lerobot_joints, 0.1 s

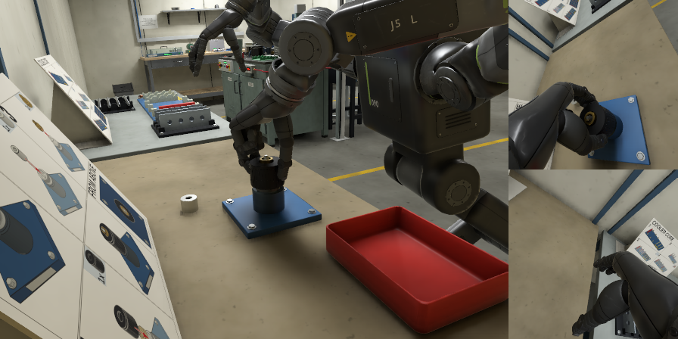R joints 122 41 -76 113 -98 98 -110, 469 -132 214, 0 0 -100, 100 0 0, 96, tips 15 -12 123, 21 106 124, 4 106 125, -13 107 122, -28 104 102. L joints -17 117 28 117 126 -44 -24, 436 251 84, 0 1 -100, -58 81 1, 48, tips 15 -16 124, 25 -78 125, 6 -79 125, -10 -42 57, -22 -41 51. Torso joints 187. Camera 545 821 295, -14 -93 -34, -98 17 -7
{"right_j1.pos": 122.1, "right_j2.pos": 40.9, "right_j3.pos": -76.4, "right_j4.pos": 112.8, "right_j5.pos": -97.9, "right_j6.pos": 98.1, "right_j7.pos": -109.8, "right_grip.pos": 100, "right_thumb_x.pos": 15.0, "right_thumb_y.pos": -12.0, "right_thumb_z.pos": 123.1, "right_index_x.pos": 21.1, "right_index_y.pos": 105.6, "right_index_z.pos": 124.2, "right_middle_x.pos": 4.0, "right_middle_y.pos": 106.3, "right_middle_z.pos": 125.3, "right_ring_x.pos": -12.5, "right_ring_y.pos": 106.7, "right_ring_z.pos": 121.6, "right_little_x.pos": -28.2, "right_little_y.pos": 104.3, "right_little_z.pos": 102.2, "left_j1.pos": -17.0, "left_j2.pos": 117.4, "left_j3.pos": 28.0, "left_j4.pos": 117.3, "left_j5.pos": 125.6, "left_j6.pos": -43.7, "left_j7.pos": -23.8, "left_grip.pos": 49, "left_thumb_x.pos": 15.2, "left_thumb_y.pos": -16.1, "left_thumb_z.pos": 124.4, "left_index_x.pos": 24.9, "left_index_y.pos": -78.2, "left_index_z.pos": 125.2, "left_middle_x.pos": 6.4, "left_middle_y.pos": -79.0, "left_middle_z.pos": 125.0, "left_ring_x.pos": -9.9, "left_ring_y.pos": -41.6, "left_ring_z.pos": 56.9, "left_little_x.pos": -21.5, "left_little_y.pos": -41.1, "left_little_z.pos": 51.4, "t1.pos": 186.9}

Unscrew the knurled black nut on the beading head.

{"right_j1.pos": 122.0, "right_j2.pos": 40.9, "right_j3.pos": -76.4, "right_j4.pos": 112.8, "right_j5.pos": -98.0, "right_j6.pos": 98.1, "right_j7.pos": -109.8, "right_grip.pos": 100, "right_thumb_x.pos": 14.9, "right_thumb_y.pos": -12.0, "right_thumb_z.pos": 123.1, "right_index_x.pos": 21.1, "right_index_y.pos": 105.6, "right_index_z.pos": 124.3, "right_middle_x.pos": 3.9, "right_middle_y.pos": 106.3, "right_middle_z.pos": 125.3, "right_ring_x.pos": -12.6, "right_ring_y.pos": 106.7, "right_ring_z.pos": 121.6, "right_little_x.pos": -28.2, "right_little_y.pos": 104.3, "right_little_z.pos": 102.2, "left_j1.pos": -6.0, "left_j2.pos": 128.5, "left_j3.pos": 13.1, "left_j4.pos": 124.5, "left_j5.pos": 114.3, "left_j6.pos": -29.5, "left_j7.pos": 7.6, "left_grip.pos": 34, "left_thumb_x.pos": 19.0, "left_thumb_y.pos": -57.3, "left_thumb_z.pos": 110.3, "left_index_x.pos": 22.0, "left_index_y.pos": -56.5, "left_index_z.pos": 120.3, "left_middle_x.pos": 5.2, "left_middle_y.pos": -58.1, "left_middle_z.pos": 118.0, "left_ring_x.pos": -10.1, "left_ring_y.pos": -41.7, "left_ring_z.pos": 56.8, "left_little_x.pos": -21.0, "left_little_y.pos": -40.6, "left_little_z.pos": 51.5, "t1.pos": 187.2}
